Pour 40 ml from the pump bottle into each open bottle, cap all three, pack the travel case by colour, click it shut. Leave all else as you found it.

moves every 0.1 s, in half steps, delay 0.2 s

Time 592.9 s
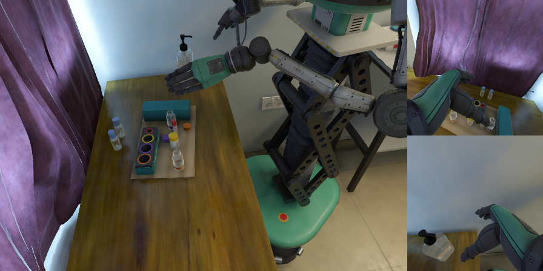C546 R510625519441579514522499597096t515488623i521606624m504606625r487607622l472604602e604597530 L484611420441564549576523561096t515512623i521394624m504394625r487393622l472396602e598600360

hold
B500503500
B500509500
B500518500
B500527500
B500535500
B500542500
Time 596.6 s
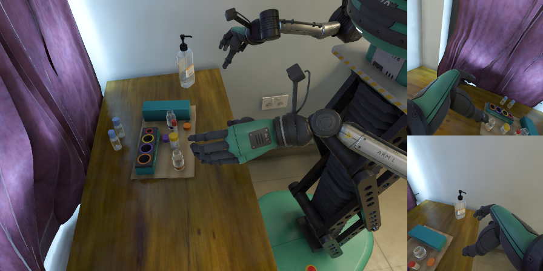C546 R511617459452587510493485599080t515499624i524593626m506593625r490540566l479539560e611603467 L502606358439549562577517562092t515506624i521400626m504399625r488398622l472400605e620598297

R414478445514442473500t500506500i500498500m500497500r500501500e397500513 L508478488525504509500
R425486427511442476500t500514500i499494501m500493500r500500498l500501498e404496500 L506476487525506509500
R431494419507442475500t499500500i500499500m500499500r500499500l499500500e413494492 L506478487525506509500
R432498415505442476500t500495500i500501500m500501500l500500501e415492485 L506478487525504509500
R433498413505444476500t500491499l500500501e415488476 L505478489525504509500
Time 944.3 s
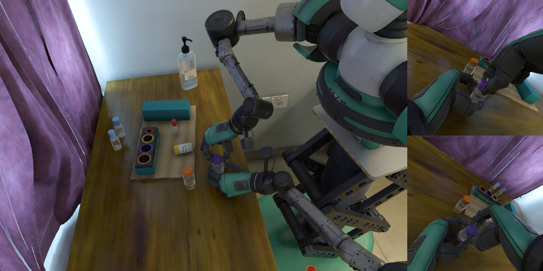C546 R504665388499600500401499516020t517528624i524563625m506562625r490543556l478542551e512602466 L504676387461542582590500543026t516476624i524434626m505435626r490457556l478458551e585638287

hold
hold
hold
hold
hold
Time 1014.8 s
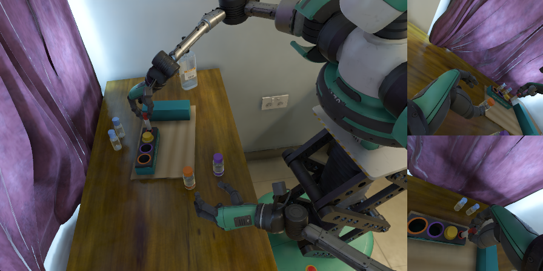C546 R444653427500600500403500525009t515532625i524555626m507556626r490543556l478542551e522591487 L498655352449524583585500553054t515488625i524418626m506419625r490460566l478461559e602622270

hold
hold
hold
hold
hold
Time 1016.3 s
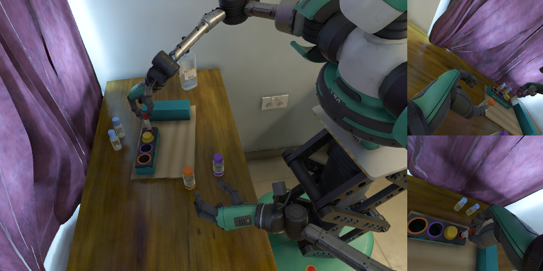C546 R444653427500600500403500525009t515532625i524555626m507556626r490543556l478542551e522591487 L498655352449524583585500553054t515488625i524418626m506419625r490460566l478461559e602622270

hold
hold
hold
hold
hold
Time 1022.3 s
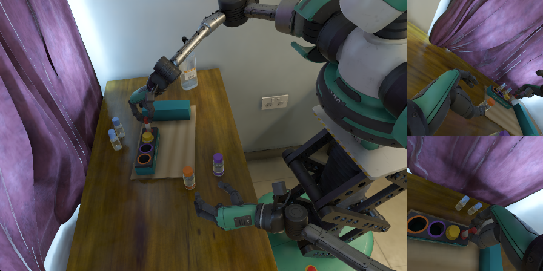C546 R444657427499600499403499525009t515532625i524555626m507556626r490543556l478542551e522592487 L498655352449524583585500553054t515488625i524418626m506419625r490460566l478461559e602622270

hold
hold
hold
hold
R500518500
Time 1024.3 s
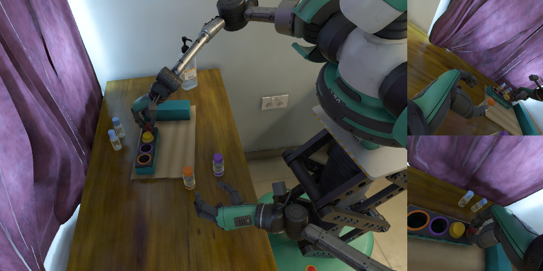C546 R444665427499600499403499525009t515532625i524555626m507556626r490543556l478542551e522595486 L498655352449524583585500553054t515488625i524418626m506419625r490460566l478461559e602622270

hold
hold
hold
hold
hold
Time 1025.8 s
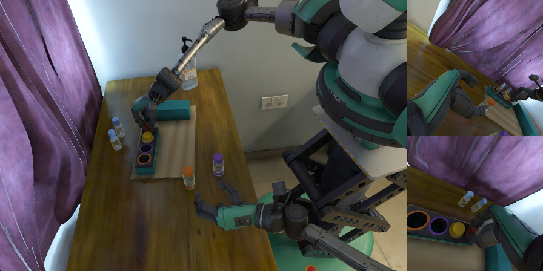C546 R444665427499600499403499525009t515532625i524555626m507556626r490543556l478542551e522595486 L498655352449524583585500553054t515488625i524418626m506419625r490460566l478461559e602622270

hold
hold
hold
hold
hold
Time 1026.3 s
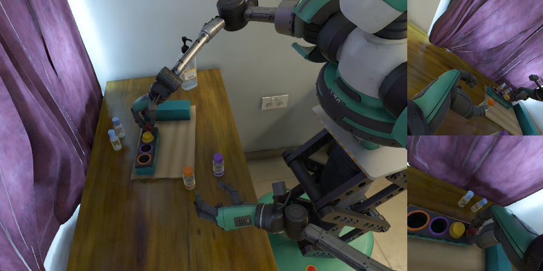C546 R444665427499600499403499525009t515532625i524555626m507556626r490543556l478542551e522595486 L498655352449524583585500553054t515488625i524418626m506419625r490460566l478461559e602622270

hold
Rt499508498i500497499m499495498
Rt500503499i500499499m500498499
Rt500499500i500501500m500501500
hold
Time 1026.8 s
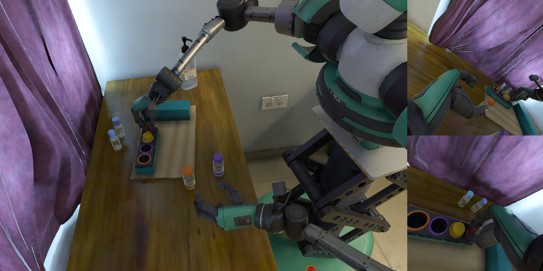C546 R444665427499600499403499525009t515532625i524555626m507556626r490543556l478542551e522595486 L498655352449524583585500553054t515488625i524418626m506419625r490460566l478461559e602622270

Rt500498500i500502500m500502500
Rt500498500i500503500m500502500
Rt500496500i500505500m500505500
Rt500492500i500512500m500511500r500498504l500500503
Rt500488500i500515500m500515500r500499504l501498505
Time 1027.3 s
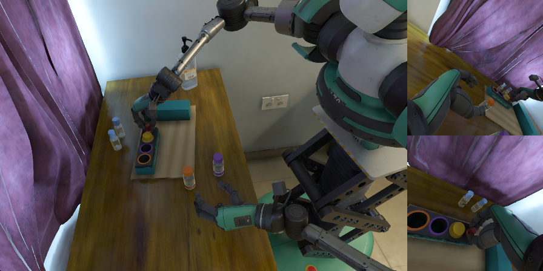C546 R444665427499600499403499525016t515528625i524559626m507559626r490543556l478542551e522595486 L498655352449524583585500553054t515488625i524418626m506419625r490460566l478461559e602622270

Rt500485500i500518500m500518500r500500505l500499503
Rt500483499i500518499m500518499r500499505l501498504
Rt500485499i500516499m500516499r500499505l500499504
Rt500491500i500510500r500498503l501499503
Rt500497500r500500502l500500502
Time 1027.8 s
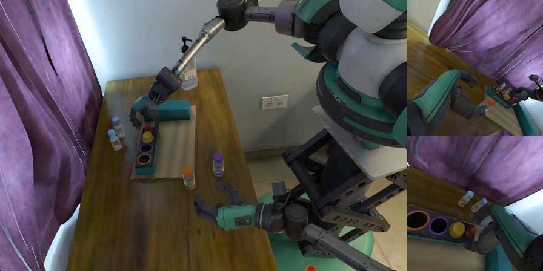C546 R444665427499600499403499525058t515509625i524582625m507582626r490541563l479540556e522595486 L498655352449524583585500553054t515488625i524418626m506419625r490460566l478461559e602622270

hold
Rl500500501
hold
hold
hold
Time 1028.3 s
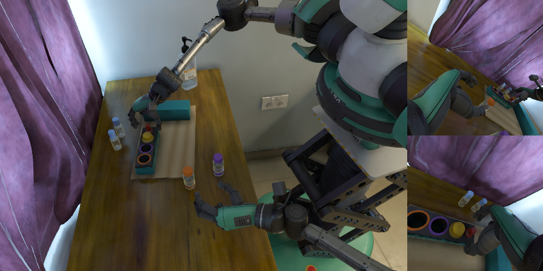C546 R444665427499600499403499525071t515504624i524589626m507589625r490540566l479539559e522595486 L498655352449524583585500553054t515488625i524418626m506419625r490460566l478461559e602622270

hold
hold
R502480499
R505456497
R528452481500504500500e503480505
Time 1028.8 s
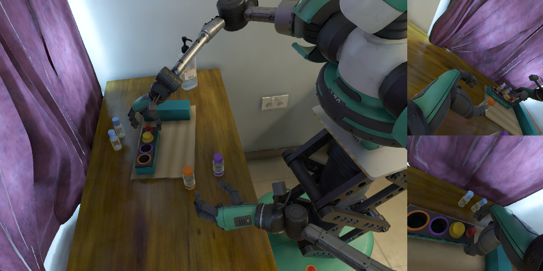C546 R444665427499600499403499525071t515504624i524589626m507589625r490540566l479539560e522595486 L498655352449524583585500553054t515488625i524418626m506419625r490460566l478461559e602622270

R561466461501508498500e498484499
R579482447500510500500e495494495
R586496443500510500500e490504485
R587498441501510498500e485504479
R589498442501512498500e478506467
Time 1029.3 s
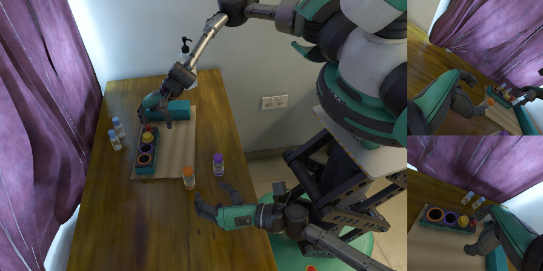C546 R457656419498600499405498531071t515504624i524589626m507589625r490540566l479539560e522592486 L498655352449524583585500553054t515488625i524418626m506419625r490460566l478461559e602622270

R589500440501512498500e475508462
R589500440501510498500e473510455
R589500440501510498500e471512448
R589498440501510498500
R587498441501510498500
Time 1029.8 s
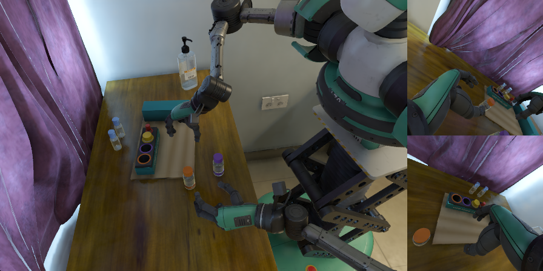C546 R484656401499600499409499541071t515504624i524589626m507589625r490540566l479539560e515595475 L498655352449524583585500553054t515488625i524418626m506419625r490460566l478461559e602622270

R581498446500510500500e472500428
R566498456500508500500e475480433
R548498470501506498500e483474448
R525500484501504498500e492484469
hold
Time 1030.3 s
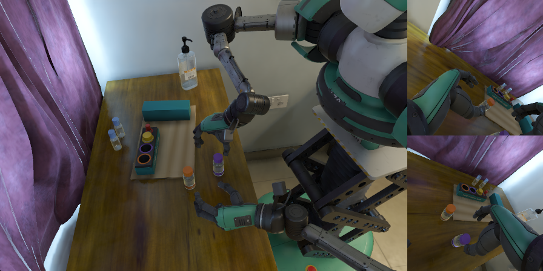C546 R504655388499600500413500549071t515504624i524589626m507589625r490540566l479539560e508594458 L498655352449524583585500553054t515488625i524418626m506419625r490460566l478461559e602622270

hold
hold
hold
hold
hold
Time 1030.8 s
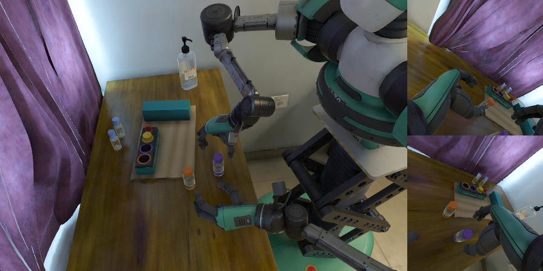C546 R504655388500600500413500549071t515504624i524589626m507589625r490540566l479539560e508593456 L498655352449524583585500553054t515488625i524418626m506419625r490460566l478461559e602622270

hold
hold
hold
hold
hold
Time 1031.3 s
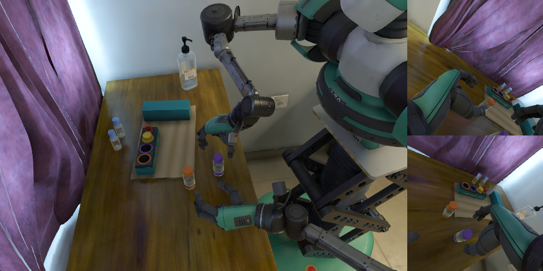C546 R504655388500600500413500549071t515504624i524589626m507589625r490540566l479539560e508593456 L498655352449524583585500553054t515488625i524418626m506419625r490460566l478461559e602622270

hold
hold
hold
hold
hold
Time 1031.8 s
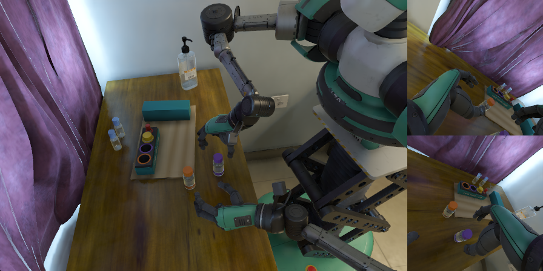C546 R504655388500600500413500549071t515504624i524589626m507589625r490540566l479539560e508593456 L498655352449524583585500553054t515488625i524418626m506419625r490460566l478461559e602622270

hold
hold
hold
hold
hold
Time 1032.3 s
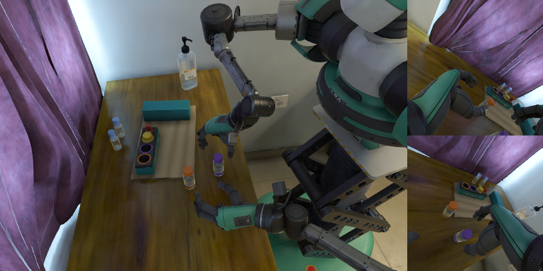C546 R504655388500600500413500549071t515504624i524589626m507589625r490540566l479539560e508593456 L498655352449524583585500553054t515488625i524418626m506419625r490460566l478461559e602622270

hold
hold
hold
hold
hold
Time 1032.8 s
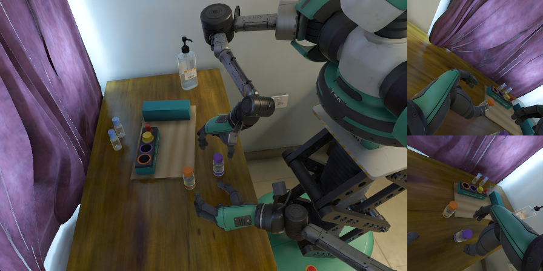C546 R504655388500600500413500549071t515504624i524589626m507589625r490540566l479539560e508593456 L498655352449524583585500553054t515488625i524418626m506419625r490460566l478461559e602622270

hold
hold
hold
hold
hold
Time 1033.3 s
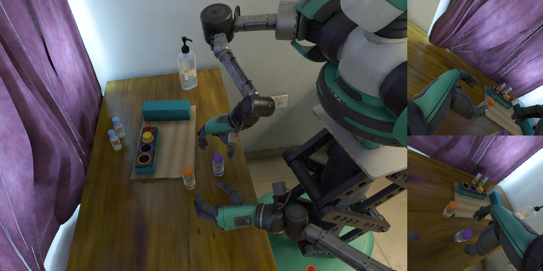C546 R504655388500600500413500549071t515504624i524589626m507589625r490540566l479539560e508593456 L498655352449524583585500553054t515488625i524418626m506419625r490460566l478461559e602622270

hold
hold
hold
hold
hold
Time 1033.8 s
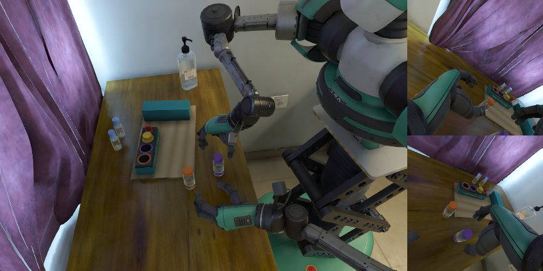C546 R504655388500600500413500549071t515504624i524589626m507589625r490540566l479539560e508593456 L498655352449524583585500553054t515488625i524418626m506419625r490460566l478461559e602622270

hold
hold
hold
hold
hold
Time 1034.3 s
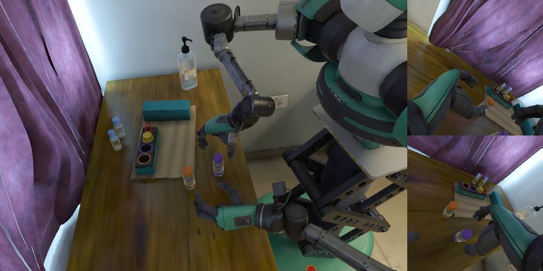C546 R504655388500600500413500549071t515504624i524589626m507589625r490540566l479539560e508593456 L498655352449524583585500553054t515488625i524418626m506419625r490460566l478461559e602622270

R503520503t500503500i500498500m499497500e499496496
R503540505t500505500i500495500m499495500e498492493
R501542504m500495500e498500493
R499534502t500505500i500495500m500495500
R499520502t500504500i500495500m500495500
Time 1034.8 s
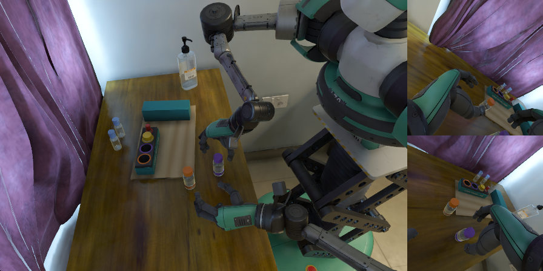C546 R505661388500600500413500549064t515507624i524586626m506586625r490540566l479539560e508592456 L498655352449524583585500553054t515488625i524418626m506419625r490460566l478461559e602622270

R500506500t500504500i500495500m500495500
R502500501t500504500i500495500m500495500
Rt500504500i500495500m500495500
Rt500504500i500495500m500495500
Rt500504500i500495500m500495500
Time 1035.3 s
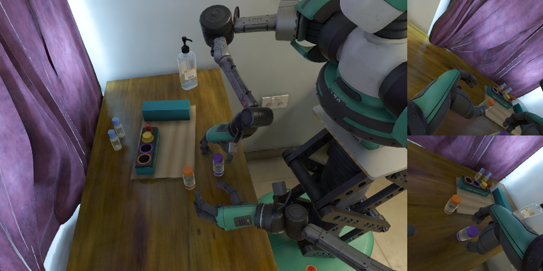C546 R505665389500600500413500549051t515513624i524579626m506579625r490540566l479539560e508593455 L498655352449524583585500553054t515488625i524418626m506419625r490460566l478461559e602622270

Rt500504500i500494500m500495500
Rt500504500i500494500m500495500
Rt500504500i500494500m500495500
Rt500504500i500494500m500495500
Rt500505500i500494500m500495500
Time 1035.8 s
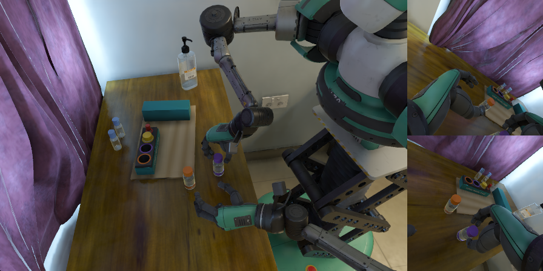C546 R505665389500600500413500549037t515519624i524570626m506571625r490540566l479539560e508593455 L498655352449524583585500553054t515488625i524418626m506419625r490460566l478461559e602622270

Rt500505500i500494500m500495500
Rt500505500i500494500m500495500
Rt500505500i500494500m500495500
Rt500502500i500498500m500499500
Rt501510497i499496498m500497498r500500499l500500499
